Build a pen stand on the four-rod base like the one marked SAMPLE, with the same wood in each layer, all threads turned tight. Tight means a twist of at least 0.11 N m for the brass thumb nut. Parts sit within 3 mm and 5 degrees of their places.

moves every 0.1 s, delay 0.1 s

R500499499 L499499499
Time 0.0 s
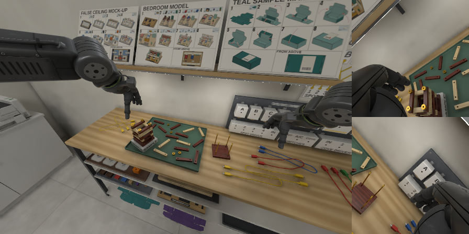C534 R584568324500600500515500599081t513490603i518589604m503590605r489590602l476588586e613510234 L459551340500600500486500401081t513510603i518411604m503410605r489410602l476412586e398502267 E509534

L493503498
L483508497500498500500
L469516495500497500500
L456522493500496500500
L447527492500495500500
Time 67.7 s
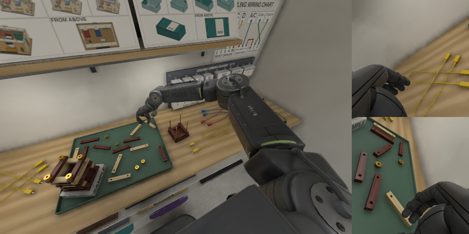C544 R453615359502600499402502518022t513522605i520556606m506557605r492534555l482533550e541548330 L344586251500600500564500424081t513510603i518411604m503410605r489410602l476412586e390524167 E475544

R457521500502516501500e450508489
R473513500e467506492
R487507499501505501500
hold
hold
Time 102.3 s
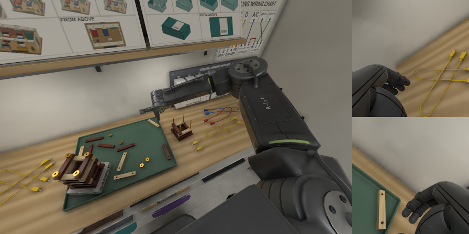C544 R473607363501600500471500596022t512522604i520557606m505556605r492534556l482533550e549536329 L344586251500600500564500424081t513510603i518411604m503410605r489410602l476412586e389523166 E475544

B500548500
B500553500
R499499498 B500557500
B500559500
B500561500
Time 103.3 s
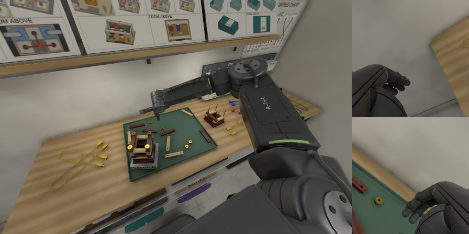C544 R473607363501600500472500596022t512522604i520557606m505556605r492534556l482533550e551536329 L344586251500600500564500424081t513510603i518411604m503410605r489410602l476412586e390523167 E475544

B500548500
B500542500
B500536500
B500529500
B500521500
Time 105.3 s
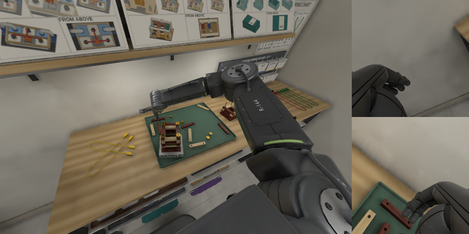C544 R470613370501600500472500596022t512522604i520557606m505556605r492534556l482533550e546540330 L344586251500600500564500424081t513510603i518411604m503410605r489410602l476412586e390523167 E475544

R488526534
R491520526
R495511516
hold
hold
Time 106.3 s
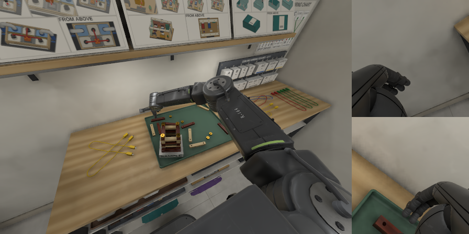C544 R465625383501600500472500596022t512522604i520557606m505556605r492534556l482533550e534550330 L344586251500600500564500424081t513510603i518411604m503410605r489410602l476412586e390523167 E475544

R502524499
R501516499
hold
hold
hold
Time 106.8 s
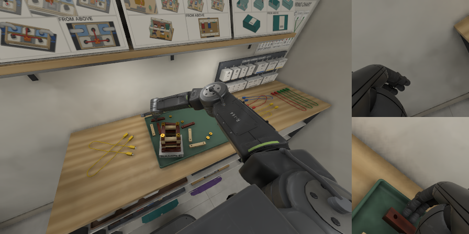C544 R465632383501600500472500596022t512522604i520557606m505556605r492534556l482533550e533555329 L344586251500600500564500424081t513510603i518411604m503410605r489410602l476412586e390523167 E475544

hold
Rt500504500i500494500m500496500
hold
Rt500504500i500494499m500496500
Rt500504500m500496500
Rt501503499i500497499m500499499
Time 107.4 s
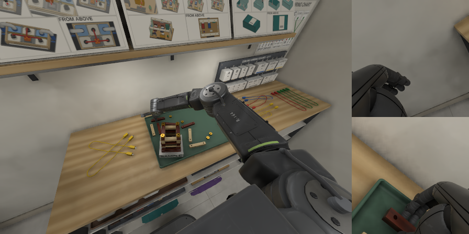C544 R465632383501600500472500596014t512525604i520552605m505553605r492534556l482533550e533555329 L344586251500600500564500424081t513510603i518411604m503410605r489410602l476412586e390523167 E475544

Rt501510497i499495499m500496498r500500498l501500498
Rt502517494i498491497m499494497
Rt502518494i498490497m499492497r500500497
Rl501500498
Rt502517494i498490497m500492497r500500498
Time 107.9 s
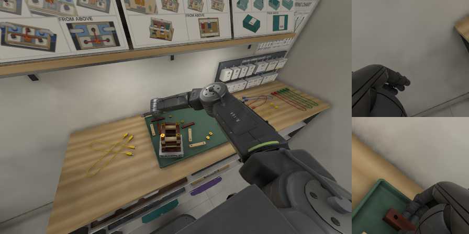C544 R465632383501600500472500596011t512527604i520551605m505551605r492534553l482533548e533555329 L344586251500600500564500424081t513510603i518411604m503410605r489410602l476412586e390523167 E475544

Rr500500498l500500498
Rr500500498l500500498
R503493500
R507481501500501500500r500500498l500500498e507486501
R520473503500505500500e517480503
R539472506500511500500e529478503
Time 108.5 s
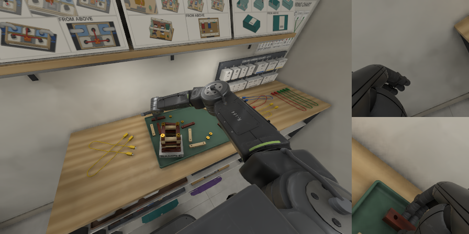C544 R466629384501600500473500596011t512527604i519551606m505551605r492534550l482533545e534554330 L344586251500600500564500424081t513510603i518411604m503410605r489410602l476412586e390523167 E475544

R556477508500516501500r500501498l500501499e541481502
R566480510500518500500e545483500
R570482511500519500500e545486498
R571482512500519500500e546488495
R570482512500520500500e543489493
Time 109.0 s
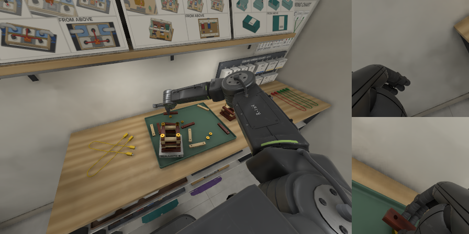C544 R489620388500600501495499600011t512527604i519551606m505551605r492534548l482534544e549546330 L344586251500600500564500423081t513510603i518411604m503410605r489410602l476412586e390523167 E475544

R571482511499520500500e541491492
R571483511499520500500e539491490
R571483511500520500500
R570483511500520500500
R570482512500520499500
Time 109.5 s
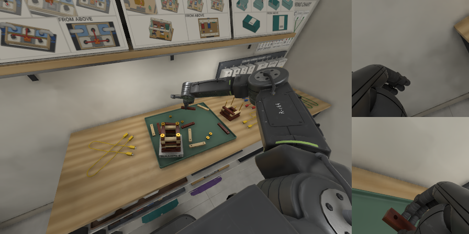C544 R517613393500600501523499597011t512527604i519551606m505551605r492534548l482534544e567541327 L344586251500600500564500423081t513510603i518411604m503410605r489410602l476412586e390523167 E475544

R570483512500519499500
R570483512500519500500e527497487
R570483511500519500500e524495487
R570482511500520500500
R570483511500520500500
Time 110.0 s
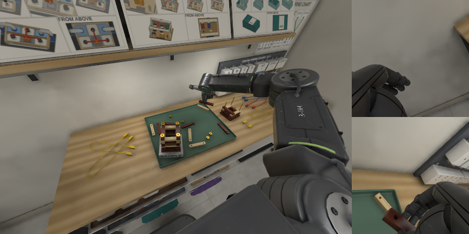C544 R545606398500600501548500588011t512527604i519551606m505551605r492534548l482534544e580540321 L344586251500600500564500423081t513510603i518411604m503410605r489410602l476412586e390523167 E475544

R570483511500520500500
R570484511500519499500
R570485511500519499500
R570488511500520499500e501500499
R570492511500520500500
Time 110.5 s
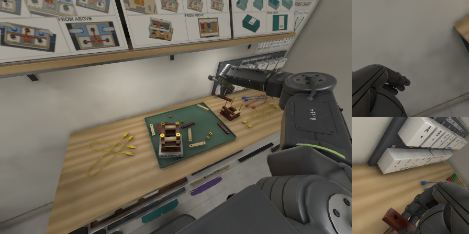C544 R574600403500600500570500571011t512527604i519551606m505551605r492534548l482534544e586541317 L344586251500600500564500423081t513510603i518411604m503410605r489410602l476412586e390524167 E475544

R565496510500519500500
R555498508500516499500
R540499506501511499500
hold
R509499501
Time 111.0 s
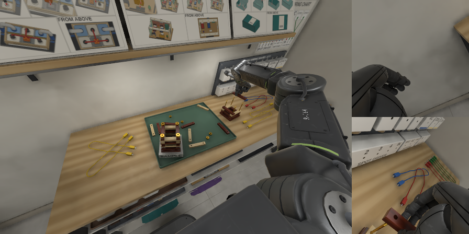C544 R596598407499600500585501553011t512527604i519551606m505551605r492534548l482534544e584543319 L344586251500600500564500423081t513510603i518411604m503410605r489410602l476412586e390524167 E475544

hold
hold
hold
R500507498500502499500
R500515497500503500500
R500517497500503500500
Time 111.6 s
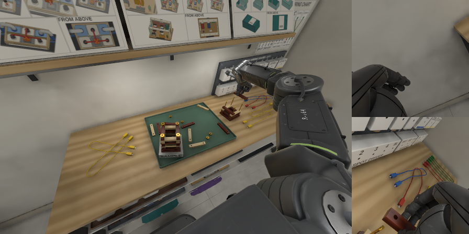C544 R598599408500600500585500552011t512527604i519551606m505551605r492534548l482534544e583543319 L344586251500600500564500424081t513510603i518411604m503410605r489410602l476412586e390524167 E475544

R500515498
R500511498t501517494r500501499l500501499
R500508498
R500505498
hold
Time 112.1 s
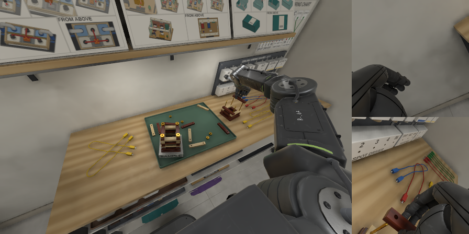C544 R598604407500600501587500550011t512527604i519551606m505551605r492535547l482535543e583546320 L344586251500600500564500423081t513510603i518411604m503410605r489410602l476412586e390524167 E475544

hold
hold
R500499499
R501493499
R502486500
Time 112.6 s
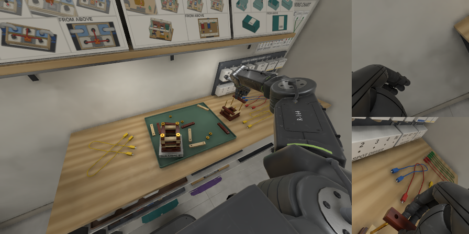C544 R598604407500600501587499550011t512528604i519551606m505551605r492535547l482535543e583546320 L344586251500600500564500424081t513510603i518411604m503410605r489410602l476412586e390524167 E475544

R503481500
R502483500
hold
hold
hold
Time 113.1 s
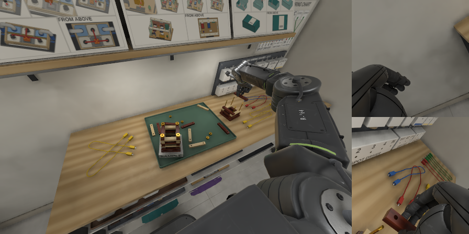C544 R598599407500600500587500550011t512528604i519551606m505551605r492535547l482535543e583544320 L344586251500600500564500424081t513510603i518411604m503410605r489410602l476412586e390523167 E475544

hold
hold
R499507497500501500500
R497514497499503500500
R497516497e493504504
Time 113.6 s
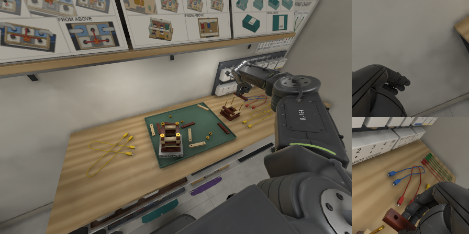C544 R598600407500600500587500549011t512528604i519551606m505551605r492535547l482535543e583544320 L344586251500600500564500424081t513510603i518411604m503410605r489410602l476412586e390524167 E475544

R498512499
R500508499
hold
R500502498
R500502498
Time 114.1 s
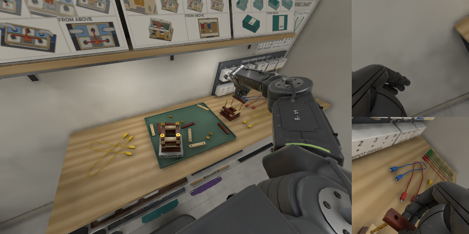C544 R597605407500600499588500548011t512528604i519551606m505551605r492535547l482535543e581546321 L344586251500600500564500423081t513510603i518411604m503410605r489410602l476412586e390524167 E475544

R500503498
R500502499
R500501499
hold
hold
R501505499
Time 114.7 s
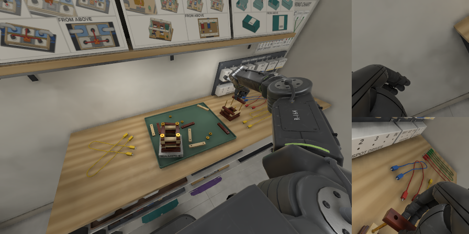C544 R597606407500600499588500548011t512528604i519551606m505551605r492535547l482535543e581546321 L344586251500600500564500424081t513510603i518411604m503410605r489410602l476412586e390524167 E475544

R501511499
R500519499501500500500
R500525499
R500529499
R501530499
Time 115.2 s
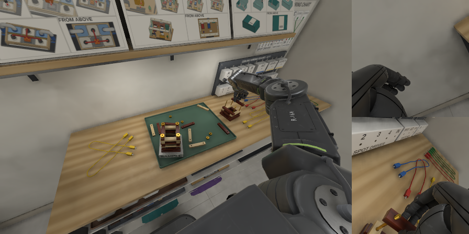C544 R597611407500600500588500548011t511527604i519551606m505551605r492535547l482535543e580549321 L344586251500600500564500424081t513510603i518411604m503410605r489410602l476412586e390524167 E475544

R501525499
R501519498
R501512498
hold
R500502499
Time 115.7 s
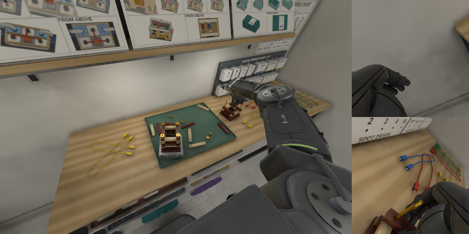C544 R597621407500600500588500548011t511527604i519550606m505551605r492535547l482535543e578554322 L344586251500600500564500424081t513510603i518411604m503410605r489410602l476412586e390524167 E475544

hold
hold
Rt502513496i500493497m499494497r500501500
Rt501504499i500498499m500498499r500501500
Rt500499500i500501500m500501500r500499500
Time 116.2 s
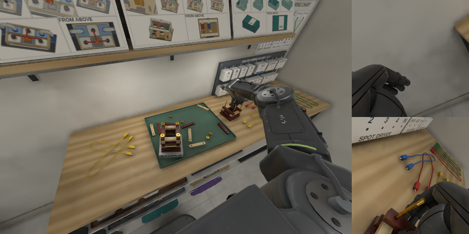C544 R597621407500600500588500548011t511527604i519550605m505551605r492535547l482535543e578554323 L344586251500600500564500424081t513510603i518411604m503410605r489410602l476412586e390524167 E475544

Rt500499500i499502500m500501500r500499500
Rt500498500i499502500m500502500
Rt500498500i500502500m500503500
Rt500497500i500503500m500504500
Rt500498500i500504500m500502500r500500501l500499501
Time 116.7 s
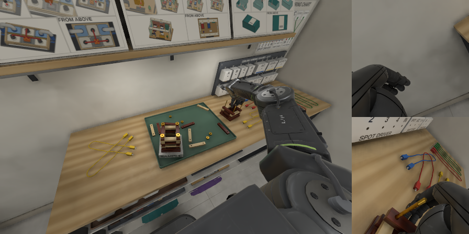C544 R597622407500600500588500548017t511524604i519553605m505554605r492535547l482535543e578554323 L344586251500600500564500424081t513510603i518411604m503410605r489410602l476412586e390524167 E475544

Rt501499500i500503500m500501500r500498502
Ri501502500r500499505l500498504
R500496499
R500485499t501499500r500500503
R500469499r500500502l501500504
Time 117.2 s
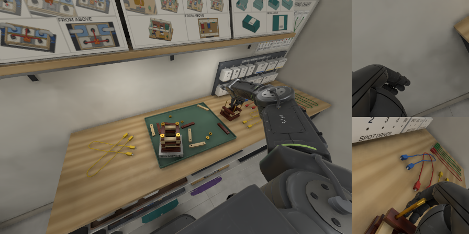C544 R597621407500600500588500548021t512523604i520557605m505556605r492534552l482533546e578554322 L344586251500600500564500424081t513510603i518411604m503410605r489410602l476412586e390524167 E475544

R500452498r500500503
R498441497500498500500
R489449494500492500500l500500501
R478464491500485500500
R470481488499479500500
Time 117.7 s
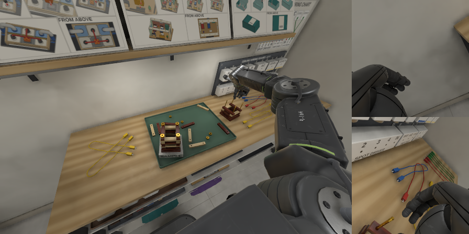C544 R595603406500600500586500552022t513522604i520557605m505556605r492534555l482533550e584546319 L344586251500600500564500424081t513510603i518411604m503410605r489410602l476412586e390524167 E475544

R466491486500476500500
R464497485500475501500
R463500485500475501500
R463502485499475501500
R463503485499474501500
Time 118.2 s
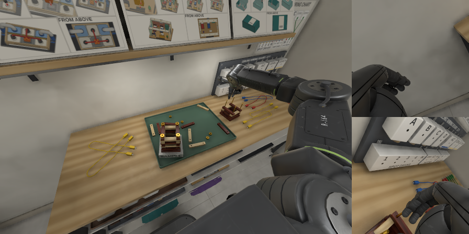C544 R581599401500600501564499577022t513522604i520557605m505556605r492534555l482533550e593543313 L344586251500600500564500424081t513510603i518411604m503410605r489410602l476412586e390524167 E475544

R463504486500474501500e509500492
R463506485500474501500
R463507485500475500500
R463508485500475500500
R463508485500475501500
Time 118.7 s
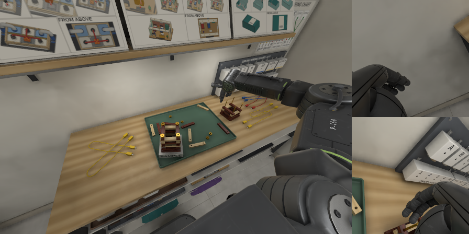C544 R566601395501600501533499594022t513522604i520557605m505556605r492534555l482533550e597544309 L344586251500600500564500423081t513510603i518411604m503410605r489410602l476412586e390524167 E475544

R463508485500474501500
R464508485499474501500
R464508485499474500500
R464508485500475500500
R463508486500475501500e496497503
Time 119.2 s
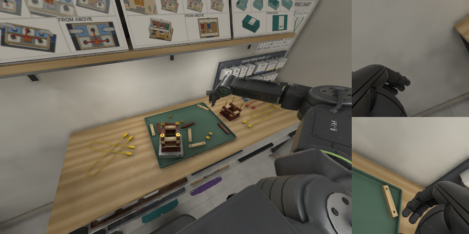C544 R551605390501600500497500600022t513522604i520557605m505556605r492534555l482533550e598545308 L344586251500600500564500424081t513510603i518411604m503410605r489410602l476412586e390524167 E475544

R464508486500475501500
R464508486500475501500
R464508485500475500500
R464508485500475500500
R464507485500475500500
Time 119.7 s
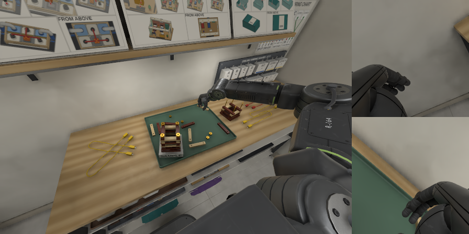C544 R536608384501600500462500593022t513522604i520557605m505556605r492534555l482533550e596544310 L344585251500600500564500424081t513510603i518411604m503410605r489410602l476412586e390523167 E475544

R464507486500475501500
R464507486500475501500
R464507486500475501500
R464507486500475501500
R464508486500475500500
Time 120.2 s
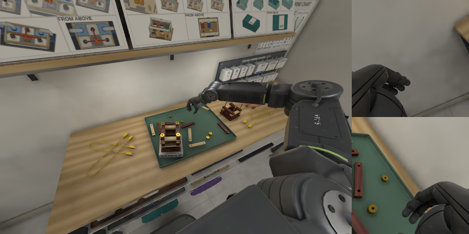C544 R521611379500600500432500573022t513522604i520557605m505556605r492534555l482533550e591545314 L344586251500600500564500424081t513510603i518411604m503410605r489410602l476412586e390523167 E475544

R464507486500475500500e480501514
R464507485500475500500e479503514
R464507485500475501500e478506514
R464508486500475501500e476509514
R464508486500474501500e473510515
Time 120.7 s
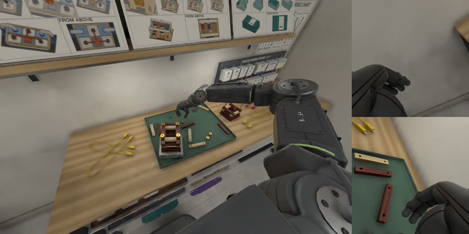C544 R506615373501600500411500545022t513522604i520557605m505556605r492534555l482533550e583546320 L344586251500600500564500424081t513510603i518411604m503410605r489410602l476412586e390524167 E475544

R464507486500474500500e474511514
R463507486500475500500e472513512
R464508485500475500500e470513512
R464508485500475501500
R464508485500475501500
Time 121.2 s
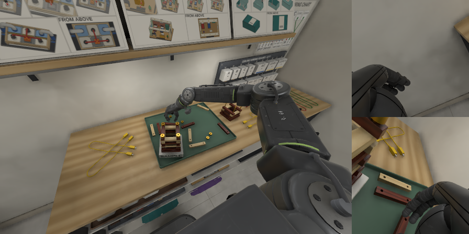C544 R491618367501600500401501510022t513522604i520557605m505556605r492534555l482533550e572551325 L344586251500600500564500424081t513510603i518411604m503410605r489410602l476412586e390524167 E475544

R464509485500475501500
R465510486500475500500
R469510487500479500500
R475508490501483500500
R485505493501489501500
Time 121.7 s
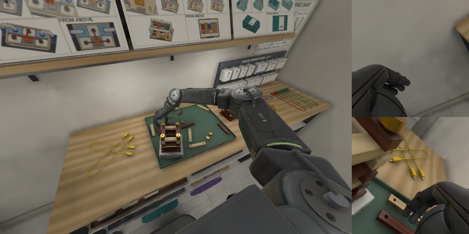C544 R476623362500600500403500477022t513522604i520557605m505556605r492534555l482533550e558557329 L344586251500600500564500424081t513510603i518411604m503410605r489410602l476412586e390524167 E475544

R493502496
hold
hold
R501500500500500500500
hold
hold
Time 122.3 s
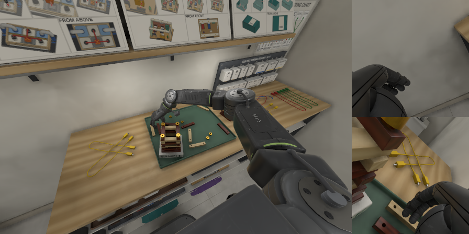C544 R473624361500600501405500469022t513522604i520557605m505556605r492534555l482533550e553560329 L344586251500600500564500424081t513510603i518411604m503410605r489410602l476412586e390524167 E475544

hold
hold
hold
R502499500
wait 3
R502510499
R501519499
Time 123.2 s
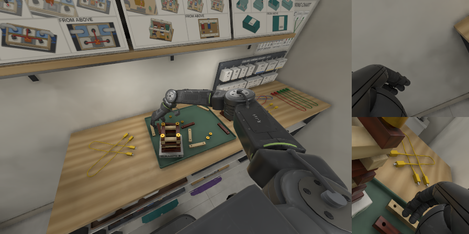C544 R473624361500600501405500470022t513522604i520557605m505556605r492534555l482533550e553560329 L344586251500600500564500424081t513510603i518411604m503410605r489410602l476412586e390524167 E475544

R501525499e493511499
R501523499
R501516500
R501508499
hold
